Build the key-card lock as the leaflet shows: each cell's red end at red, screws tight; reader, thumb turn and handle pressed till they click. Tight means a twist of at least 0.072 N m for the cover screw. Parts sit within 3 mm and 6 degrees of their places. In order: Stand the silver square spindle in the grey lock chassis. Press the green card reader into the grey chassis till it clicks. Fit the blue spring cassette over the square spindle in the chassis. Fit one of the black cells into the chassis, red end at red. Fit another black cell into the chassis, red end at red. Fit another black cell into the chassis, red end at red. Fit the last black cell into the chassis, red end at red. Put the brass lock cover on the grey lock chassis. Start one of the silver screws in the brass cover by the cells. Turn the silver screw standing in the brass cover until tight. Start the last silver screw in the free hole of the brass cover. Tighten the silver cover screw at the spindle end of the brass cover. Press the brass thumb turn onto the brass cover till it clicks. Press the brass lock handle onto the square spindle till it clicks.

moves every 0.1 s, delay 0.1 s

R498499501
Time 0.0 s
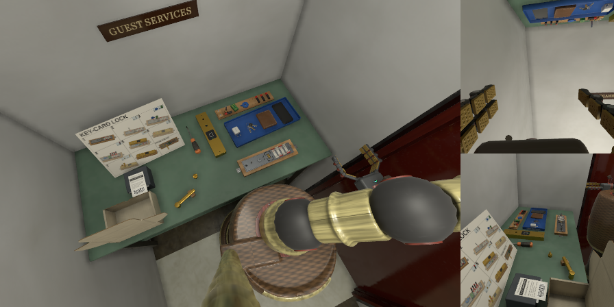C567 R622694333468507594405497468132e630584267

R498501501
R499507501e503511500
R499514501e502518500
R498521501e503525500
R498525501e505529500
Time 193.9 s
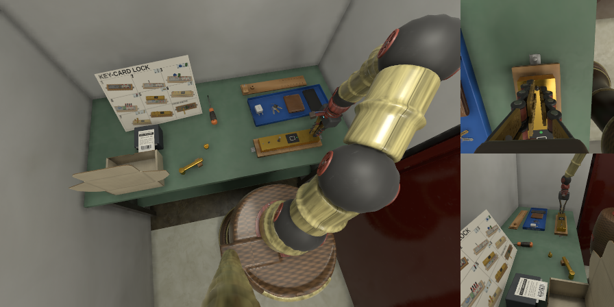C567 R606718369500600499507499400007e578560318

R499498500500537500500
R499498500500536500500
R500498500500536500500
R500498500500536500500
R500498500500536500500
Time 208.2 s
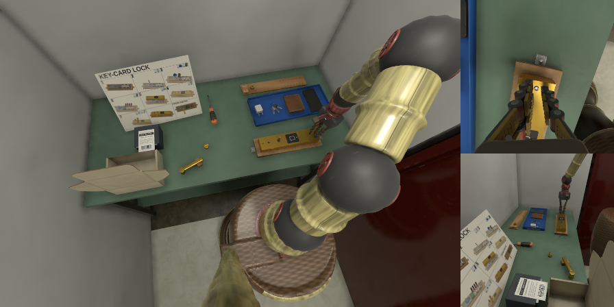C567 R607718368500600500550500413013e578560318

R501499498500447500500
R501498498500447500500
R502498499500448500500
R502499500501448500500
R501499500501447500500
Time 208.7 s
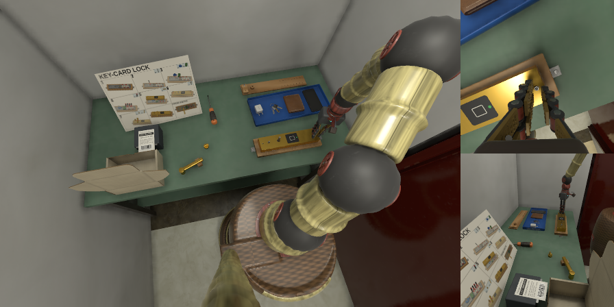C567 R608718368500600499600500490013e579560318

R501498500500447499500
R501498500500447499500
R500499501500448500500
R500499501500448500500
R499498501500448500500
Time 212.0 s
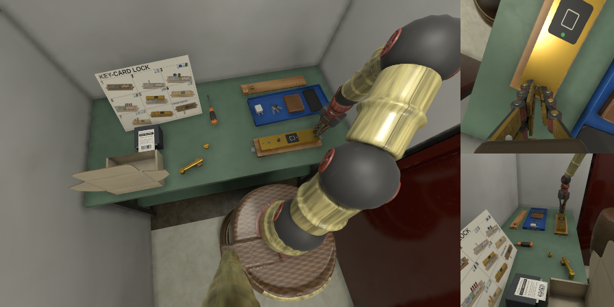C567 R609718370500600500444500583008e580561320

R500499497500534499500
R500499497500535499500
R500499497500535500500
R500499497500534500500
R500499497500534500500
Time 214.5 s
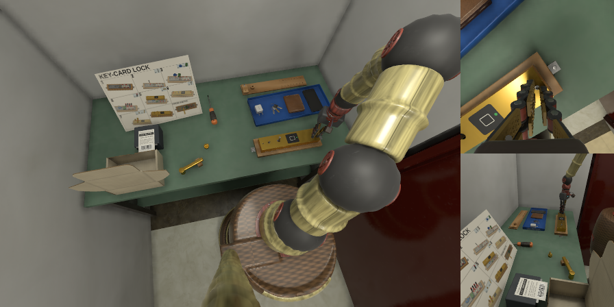C567 R608718367499600500592501462008e579559318

hold
hold
R500499499
hold
hold
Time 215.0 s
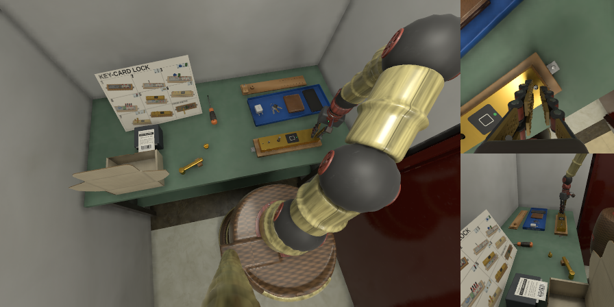C567 R608718367499600500592501462013e579559318

hold
hold
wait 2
R499500499500499500493
R499500499500499500493
R499500499500500500493
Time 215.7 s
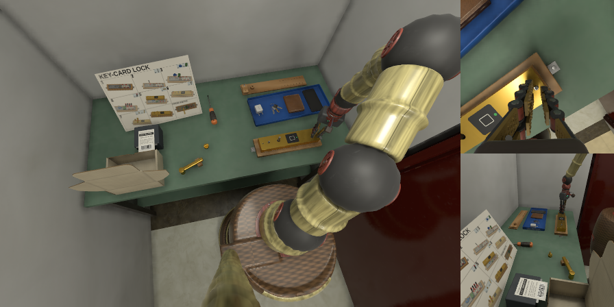C567 R607718368500600500592500462013e579559318

hold
R499499499500499500489
hold
hold
hold
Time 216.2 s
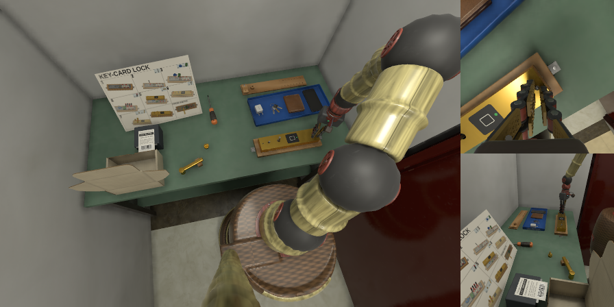C567 R607718368499600500593500462007e579560318

R499499498500507499500
R498499499500520499500
R498499499500529500500
R498499500500531500500
R498499500500532500500
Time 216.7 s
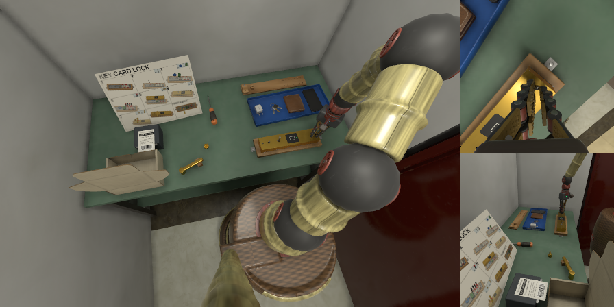C567 R607718368500600500577500437007e578559318

R498499500500532500500
R498499500500526500500
R499499499500514500500
hold
hold
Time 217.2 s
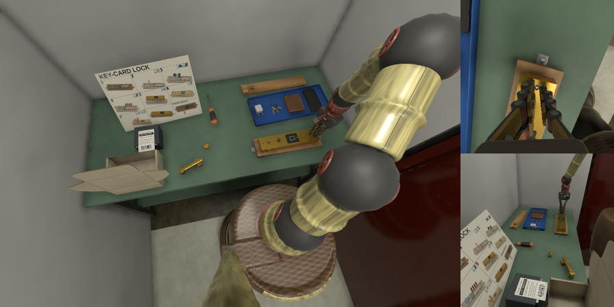C567 R606718368500600500546500411007e578560319

R499499498500500500510
R499499499500500500506
hold
hold
hold
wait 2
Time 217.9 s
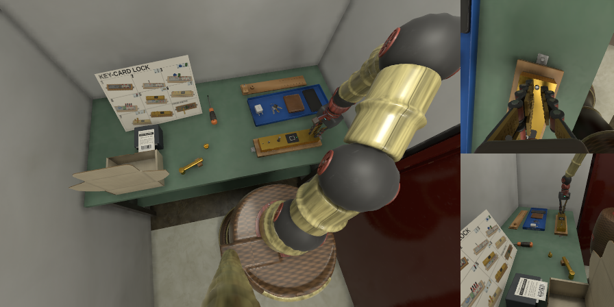C567 R606718368500600500546500411013e578560319

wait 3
R500500499500500500493
R500500499500500500493
R499500499500500500493
hold
R499500498500499500490
hold
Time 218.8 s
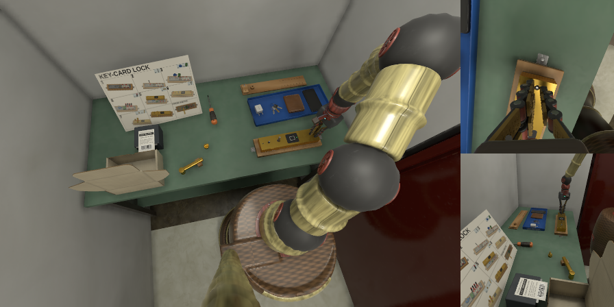C567 R606718369500600499546500411009e578560319

hold
R499499499
R499499499500507500500
R499499500500520500500
R499499500500529500500
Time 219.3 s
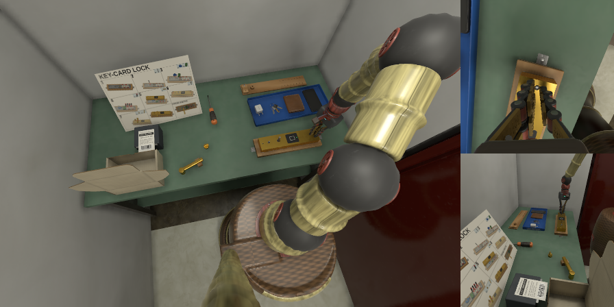C567 R606718368500600499546500411007e578560319

R499499501500532500500
R499499501501532500500
R499500501501533500500
R499500500500526500500
R499500500500513500500
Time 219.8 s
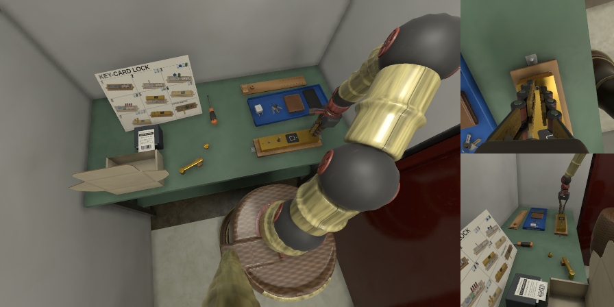C567 R606718369500600500490500401007e578560319

hold
hold
R499499499500500500510
R499499499500500500509
hold
hold
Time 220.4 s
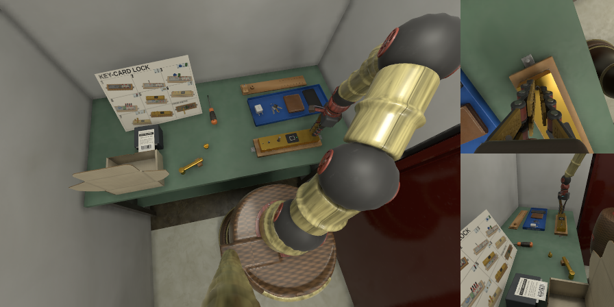C567 R606718370500600500478500402007e578560319

hold
hold
hold
R499497499
R499492499
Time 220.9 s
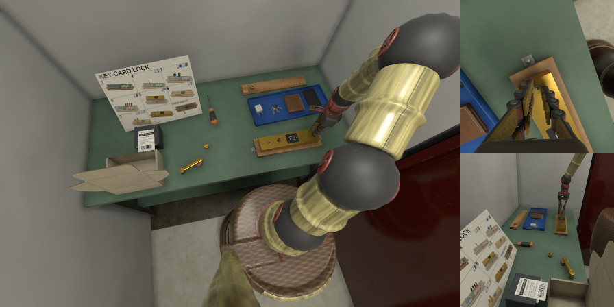C567 R606718370500600500478500402016e578560319

R499481499
R499472498
R499472498
R499478499
R499488499
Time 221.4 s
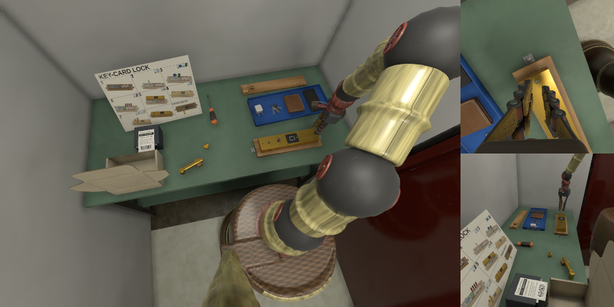C567 R606709369500600500478500402016e575554314

hold
hold
hold
R499493499500498500500
R497486500501496499500
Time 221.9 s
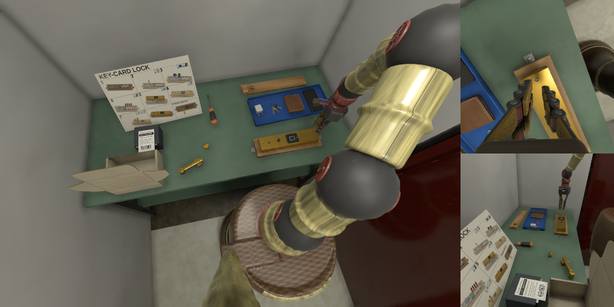C567 R606706369500600500478500402016e574553313

R492478506503493498500
R485475513505491497500
R478480522508488496500
R472491527510486495500
R471500529511486495500
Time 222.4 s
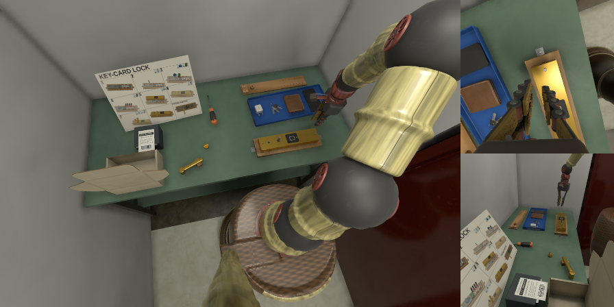C567 R601697375504600507492507401016e568548309

R471504529511486495500
R471506528511485495500
R470506528510484495500
R469506529507482495500
R468506531504481496500
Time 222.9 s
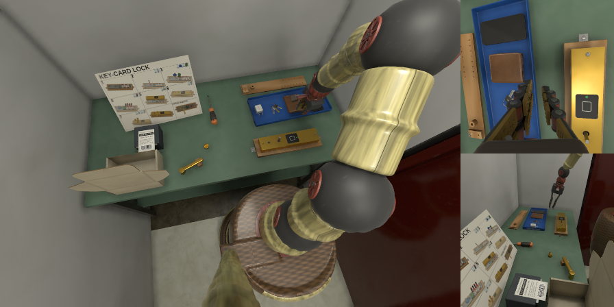C567 R586699391509596527520524405016e560549311

R467505532503481496500
R467503532502481496500
R467502531501481496500
R467501530501481497500
R467500530501481497500
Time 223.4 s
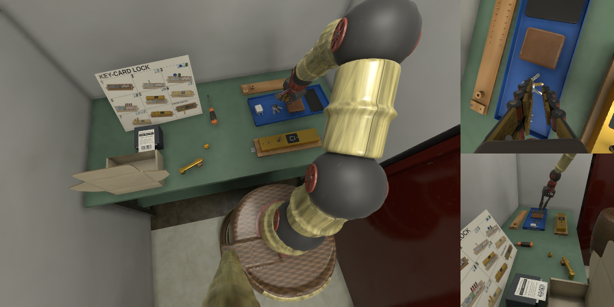C567 R569702408507594533553524419016e554554320

R467499531501481496500
R467498532501481496500
R467497532501482496500
R467496531500482496500
R467494531498482496500
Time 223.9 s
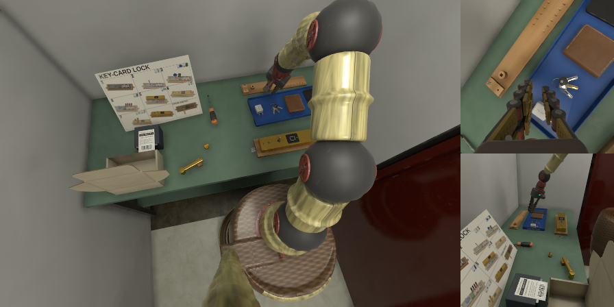C567 R553703425502594534579520442016e548560329

R468493529495483496500
R470493527491484497500
R472495525489485498500
R473496525488486498500
R475500523488488498500
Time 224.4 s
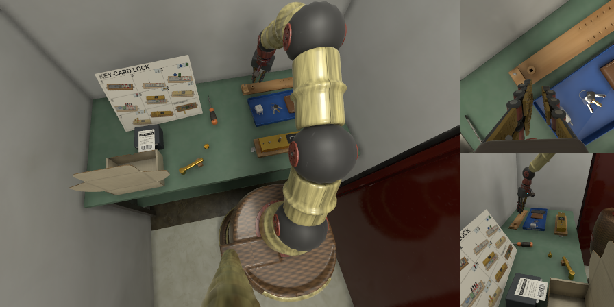C567 R537701441499597522594508466016e541569341

R477503521489489498500
R481509517491490499500
R485514514493491500500
R491517508495492500500
R496516504497494500500
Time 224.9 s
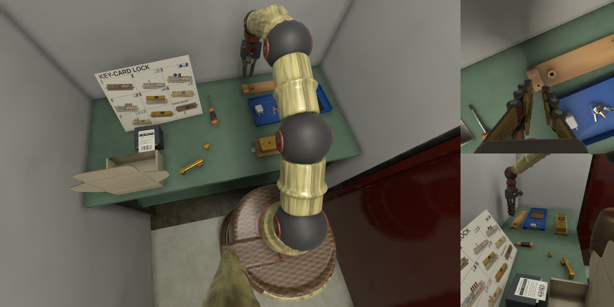C567 R526705451500600503599501485016e535587354

R499511501499496500500
R500507499
R501502498501499500500
R501500499
hold
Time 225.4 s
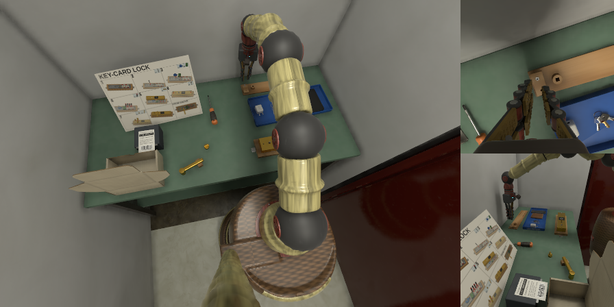C567 R524711452500600499600500491016e534594357

hold
hold
hold
R502498498
hold
R502498498
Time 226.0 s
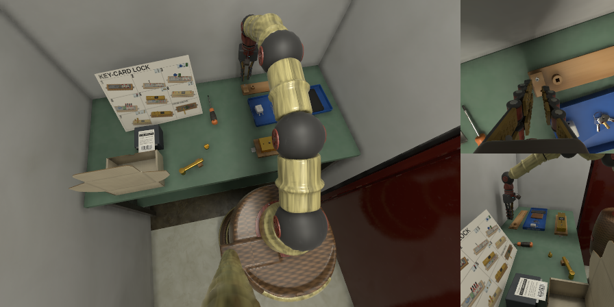C567 R524711453500600500600500491016e534594358

hold
hold
hold
R501502499
R501506499
R500513498
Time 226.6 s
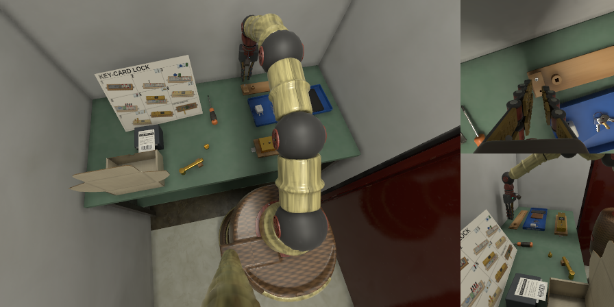C567 R525712453500600500600500491016e534594358

R500518498
R500522498
R500521499
R500517499
R501512498
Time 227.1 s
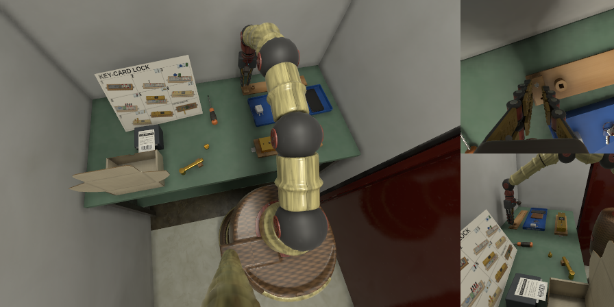C567 R524723452500600500600500491016e534600360

R501506499
R501503498
hold
hold
hold
R501498499500500500484
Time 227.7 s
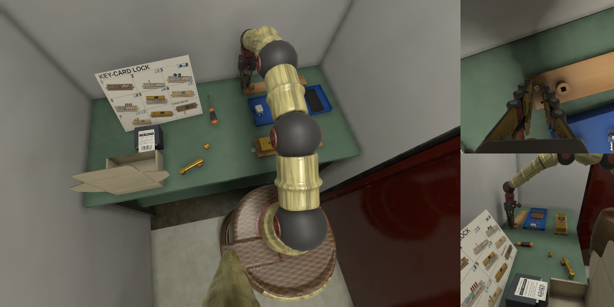C567 R524726452500600500600500492016e534603360

hold
hold
hold
hold
hold
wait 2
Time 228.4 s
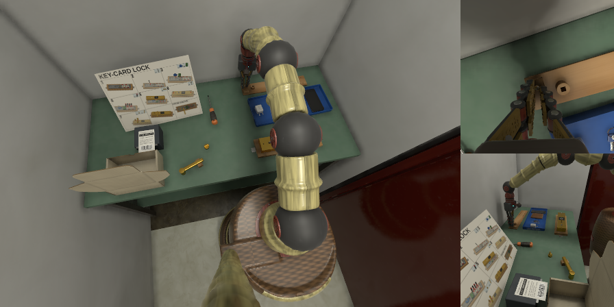C567 R524726452500600500600500492008e534603361

hold
hold
R501497499
R501495499
R501491499
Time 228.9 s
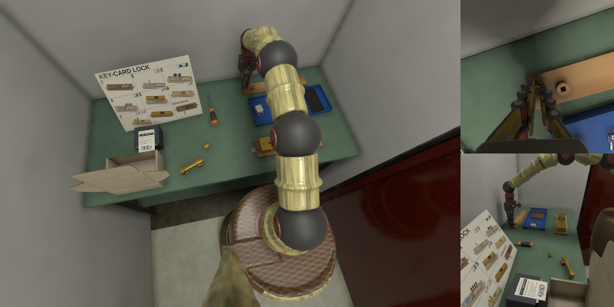C567 R524726452500600500600500492007e534603360

R500488498
R500481498
R501472498
R501468499
R501473498
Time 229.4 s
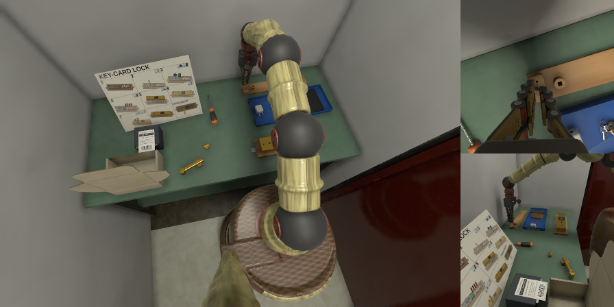C567 R524716452500600500600500492007e534598359

R501483499
R501492499
hold
hold
R501492498501498500500
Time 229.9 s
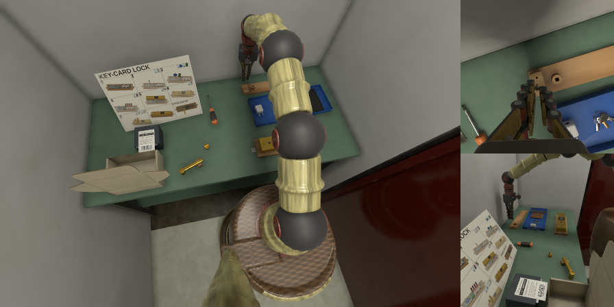C567 R524711452500600500600500491007e534594357

R501485496502496500500
R502476489505494501500
R505472481507491501500
R508476472511489500500
R509486465514488500500
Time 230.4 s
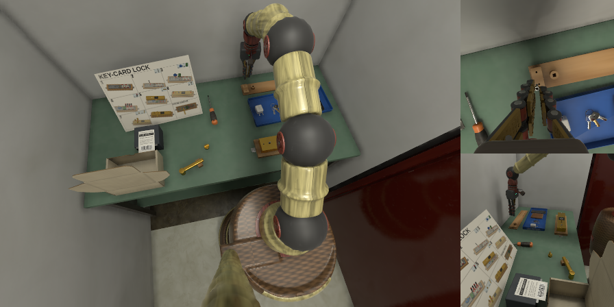C567 R525702447499600508600501503007e535582351

R509497460515488499500
R510500460514487498500
R510503458512486497500
R511503455509484496500
R511502451504483494500
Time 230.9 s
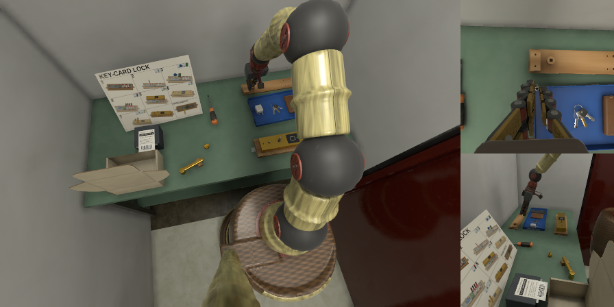C567 R530701427497594533596494526007e538561332

R512500449500482493500
R512499449498482492500
R512499449497482493500
R512498450495482493500
R512498450494482493500
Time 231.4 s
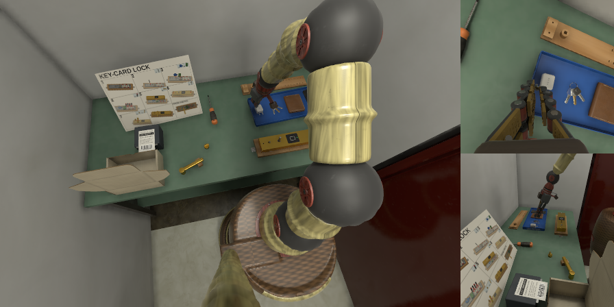C567 R535701401498595532581483556007e540552317

R511496451493482494500
R511495451491483495500
R511494452489483495500
R511494454488484496500
R510496456487486497500
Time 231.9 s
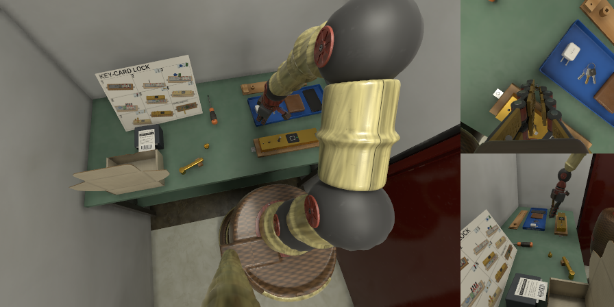C567 R540700376499598518557486581007e542545305

R509499458488487498500
R508507464490488498500
R507515471493490499500
R505520482495492500500
R503518491498494500500
